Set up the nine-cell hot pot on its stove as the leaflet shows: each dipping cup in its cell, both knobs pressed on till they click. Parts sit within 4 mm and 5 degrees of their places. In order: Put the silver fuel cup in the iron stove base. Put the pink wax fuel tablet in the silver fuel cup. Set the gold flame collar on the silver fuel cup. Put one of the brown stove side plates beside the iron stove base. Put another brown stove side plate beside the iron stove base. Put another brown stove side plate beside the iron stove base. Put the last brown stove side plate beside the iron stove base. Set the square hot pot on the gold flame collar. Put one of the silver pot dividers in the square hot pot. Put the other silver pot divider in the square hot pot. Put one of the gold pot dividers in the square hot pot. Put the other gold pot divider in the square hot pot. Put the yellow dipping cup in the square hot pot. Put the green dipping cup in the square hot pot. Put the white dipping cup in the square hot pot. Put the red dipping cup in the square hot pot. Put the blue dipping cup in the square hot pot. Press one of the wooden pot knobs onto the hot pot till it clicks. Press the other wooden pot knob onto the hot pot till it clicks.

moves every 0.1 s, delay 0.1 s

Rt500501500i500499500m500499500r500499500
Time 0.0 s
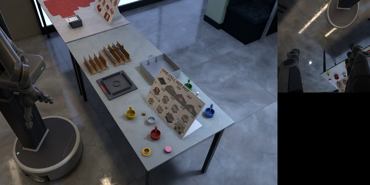C547 R362755455500600500522500598152t500408676i530590678m500590678r470590678e303650526

R500498500t500509500i500491500m500491500r500491500
R500496500t500512500i500488500m500488500r500488500
R500496500t500511499i500489499m500489499r500489499
Rt500508499i500490499m500490499r500490499
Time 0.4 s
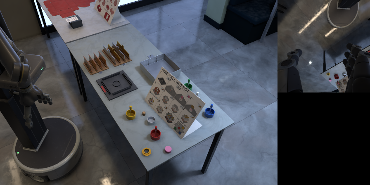C547 R362754455500600500522500598139t500417677i530579679m500579679r470579679e303650527

Rt500507500i500489500m500489500r500489500
Rt500506500i500488500m500488500r500488500
Rt500507500i500488500m500488500r500488500
Rt500507499i500488500m500488500r500488500
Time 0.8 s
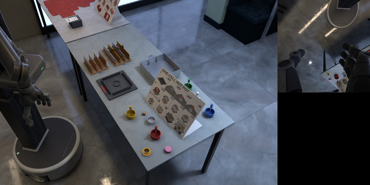C547 R362753455500600500522500598117t500426676i530566678m500566678r470566678e303650527

Rt500508499i500488500m500488500r500488500 B501500500
Rt500509499i500488500m500488500r500488500 B507500500
Rt500510500i500490500m500490500r500490500 B518500499
Rt500511500i500495500m500495500r500495500 B530500498
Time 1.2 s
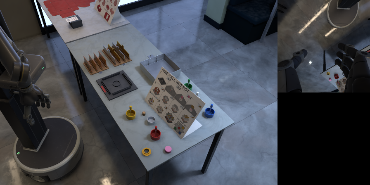C547 R364753455500600500522500598093t500435676i530551678m500551678r470551678e304650527

Rt500511500i500497500m500497500r500497500 B540500498
Rt500511500 B548500498
Rt500499500 B555500497
Rt500508500i500493500m500493500r500493500 B560500497
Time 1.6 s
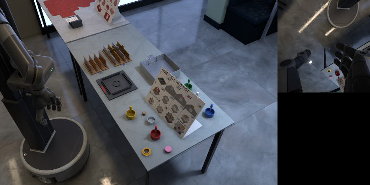C547 R382753450500600500522500598078t500447676i530547678m500547678r470547678e320650523

Rt500505500i500499500m500499500r500499500 B564500497
Rt500511499i500496499m500496499r500496499 B566500496
Rt500502500i500502500m500502500r500502500 B565500496
Ri500502500m500502500r500502500 B562500497
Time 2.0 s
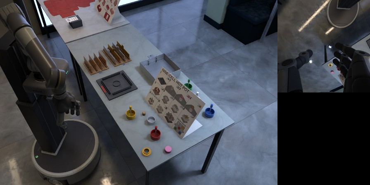C547 R408754443500600500523500597068t500453675i530544678m500544678r470544678e347650516

B557500497
B550500497
B542500498
B533500498
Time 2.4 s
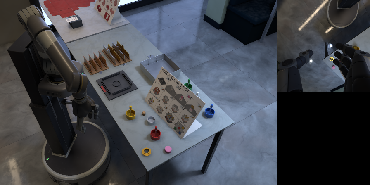C547 R431754437500600500524500597071t500452676i530546678m500546678r470546678e371650510

B523500499
B512500499
hold
hold
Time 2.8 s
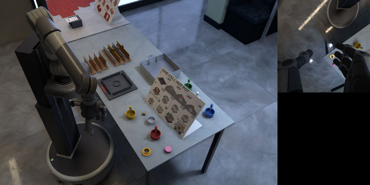C547 R439754434499600500524500597071t500452676i530546678m500546678r470546678e382650507

hold
hold
hold
hold
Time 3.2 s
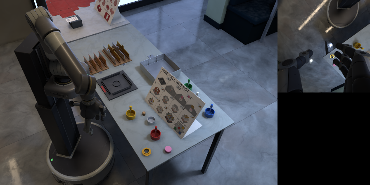C547 R439754435500600500524500597071t500452676i530546678m500546678r470546678e381650508

R501501501500501500500
R507505506500504500500
R514511513500509500500
R523520522500516500500
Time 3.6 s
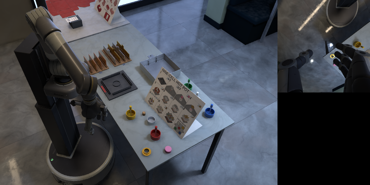C547 R441755436500600500529500596071t500452676i530546678m500546678r470546678e382650507

R531527529500522500500
R537530533500525500500
R538532535500526499500
R538532536500526499500
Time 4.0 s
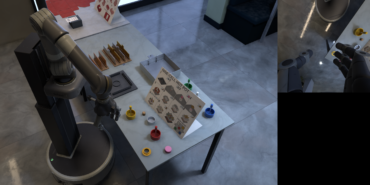C547 R455767449499600500559500581071t500452676i530546678m500546678r470546678e387651505

R538532536500526499500
R538532535500526499500
R538532535500526499500
R538531535500526500500
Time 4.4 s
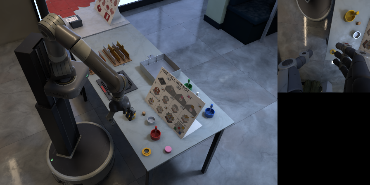C547 R471781465500600500586500552071t500452676i530546678m500546678r470546678e397654499

R538531535500527500500
R539532535500527499500
R539532535500526499500e539518497
R538532535500526499500e540519501
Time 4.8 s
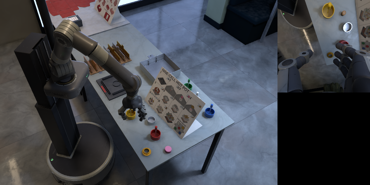C547 R489796480499600500599501514071t500452676i530546678m500546678r470546678e413661496

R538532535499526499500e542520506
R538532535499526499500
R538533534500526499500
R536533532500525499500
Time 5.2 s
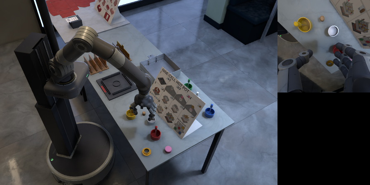C547 R505810496499600500597501474071t500452676i530546678m500546678r470546678e433670498

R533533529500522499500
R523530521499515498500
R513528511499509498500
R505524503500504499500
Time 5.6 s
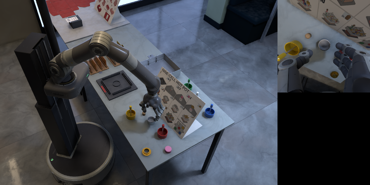C547 R517824507499600499586500448071t500452676i530546678m500546678r470546678e449682505

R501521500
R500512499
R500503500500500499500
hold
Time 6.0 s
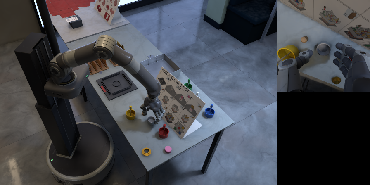C547 R518832508500600500585500447071t500452676i530546678m500546678r470546678e454688505

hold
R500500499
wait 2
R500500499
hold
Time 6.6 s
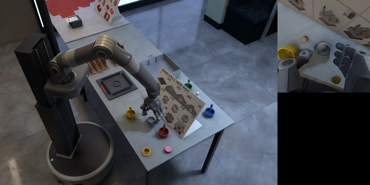C547 R518832507500600500584500447071t500452676i530546678m500546678r470546678e453687505

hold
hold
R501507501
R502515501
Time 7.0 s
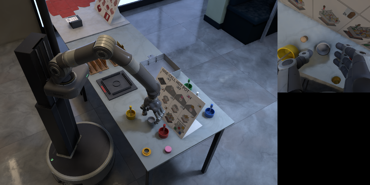C547 R518832507500600500584500447071t500452676i530546678m500546678r470546678e453687505

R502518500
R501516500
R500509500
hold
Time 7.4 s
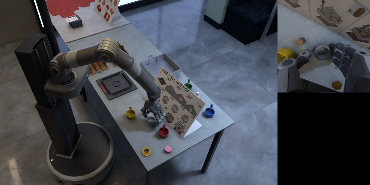C547 R519839507500600500585500447071t500452676i530546678m500546678r470546678e457692505

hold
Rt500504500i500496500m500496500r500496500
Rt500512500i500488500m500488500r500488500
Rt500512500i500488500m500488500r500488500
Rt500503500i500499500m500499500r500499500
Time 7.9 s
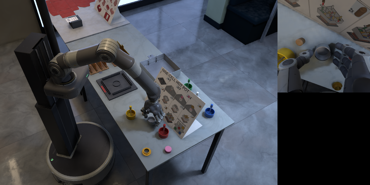C547 R519839507500600500585500447064t500455676i530542678m500542678r470542678e457693505

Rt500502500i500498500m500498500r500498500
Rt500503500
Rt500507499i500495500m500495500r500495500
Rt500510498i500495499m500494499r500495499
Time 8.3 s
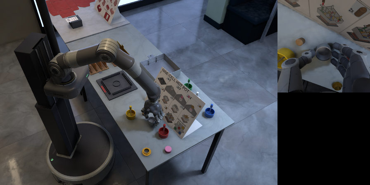C547 R519839507500600500585500447053t500461676i530536678m500537678r470536678e457693505

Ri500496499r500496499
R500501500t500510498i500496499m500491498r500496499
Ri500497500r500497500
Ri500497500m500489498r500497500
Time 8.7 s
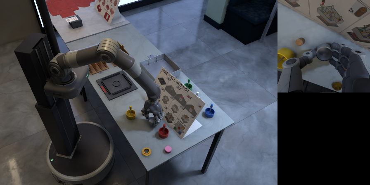C547 R519839507500600500584500447050t500464676i530531677m500538678r470531677e457693505

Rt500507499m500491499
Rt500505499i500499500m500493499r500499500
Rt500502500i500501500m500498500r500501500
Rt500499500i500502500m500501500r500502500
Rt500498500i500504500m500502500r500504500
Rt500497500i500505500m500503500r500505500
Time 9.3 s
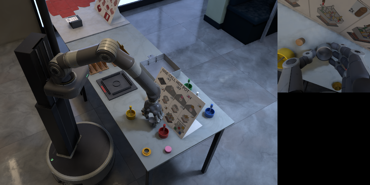C547 R519839507500600500585500447053t500463676i530530677m500539678r470530677e457693505

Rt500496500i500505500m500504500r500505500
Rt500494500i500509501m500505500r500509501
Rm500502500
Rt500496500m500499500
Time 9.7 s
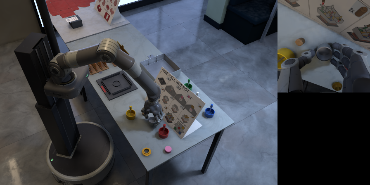C547 R519839507500600500585500447062t500459676i530538678m500544678r470538678e457693505

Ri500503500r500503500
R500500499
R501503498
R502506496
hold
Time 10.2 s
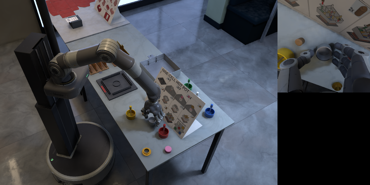C547 R519840507500600500585500447063t500456676i530542678m500542678r470542678e457693505

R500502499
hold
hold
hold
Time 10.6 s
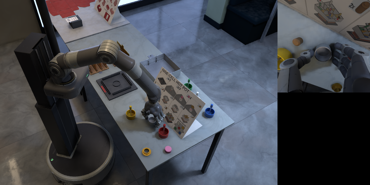C547 R519841506500600500585500447063t500456676i530542678m500542678r470542678e458694504

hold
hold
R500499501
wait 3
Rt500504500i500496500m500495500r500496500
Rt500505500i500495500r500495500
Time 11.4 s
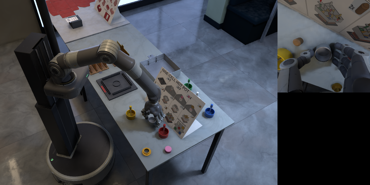C547 R519841506500600500585500447063t500456676i530542678m500542678r470542678e458694504

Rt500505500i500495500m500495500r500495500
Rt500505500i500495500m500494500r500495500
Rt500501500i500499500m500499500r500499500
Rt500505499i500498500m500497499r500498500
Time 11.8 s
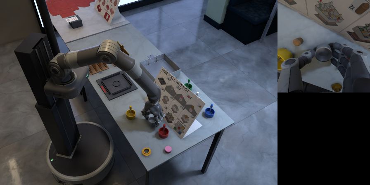C547 R519841506500600500585500447053t500461676i530536678m500537679r470536678e458694504

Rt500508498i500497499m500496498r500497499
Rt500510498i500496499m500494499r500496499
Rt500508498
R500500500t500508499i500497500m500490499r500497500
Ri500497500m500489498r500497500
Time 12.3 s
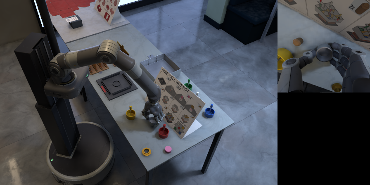C547 R519841506500600500585500447051t500465675i530533677m500538678r470533677e458694504

hold
Rt500508499i500498500m500488498r500498500
R500499500t500506499i500499500m500491499r500499500
R500490500t500505499i500501500r500501500
R499480500t500503499m500492499
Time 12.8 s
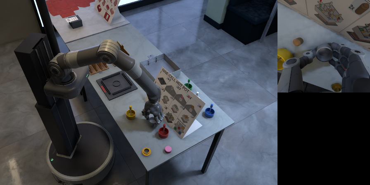C547 R519841507500600500585500447051t500465676i530530677m500538679r470530677e458694505

R498472501t500502500i500502501m500493499r500502501
R496469506t500502500i500502501r500502501e485480501
R487473520m500492498
R476481534m500493499
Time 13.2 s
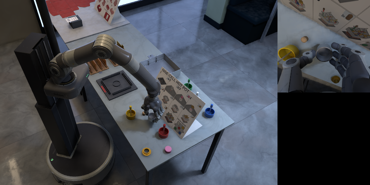C547 R518829508501600500584499446051t500463676i530532678m500538679r470532678e453687505

R469488545500500500500m500494499
R465494550t500503499
R464498552i500501500r500501500
R464499552500500500500t500502499
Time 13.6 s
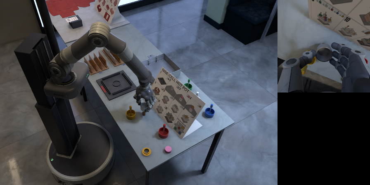C547 R504824528501600500584499447051t500463676i530532678m500537679r470532678e447676515

R464500552t500503499
R463500552t500505499i500499500m500492499r500499500
R463501552t500508498i500497499m500491498r500497499
R464501551t500510498
